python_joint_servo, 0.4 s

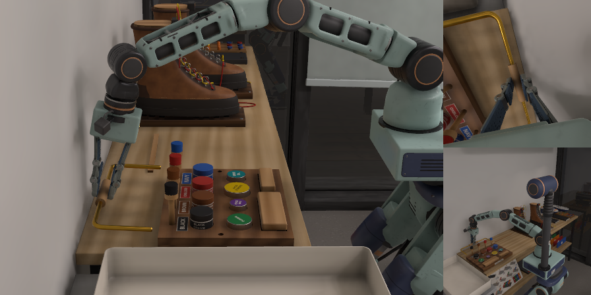R joints -13 63 11 48 -15 59 113, 734 201 61, 21 0 -98, 98 1 21, 21. Torso joints 331. Base. Camera 512 1558 687, -2 -93 -37, -100 2 1
arm.servo_j([-0.223, 1.093, 0.194, 0.833, -0.270, 1.031, 1.973])
arm.gripper.move(0.021)
torso.move(0.331)
base.move(0.000, 0.000, 0.000)

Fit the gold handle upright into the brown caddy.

arm.servo_j([-0.141, 0.842, 0.268, 1.126, -0.268, 0.862, 1.968])
arm.gripper.move(0.009)
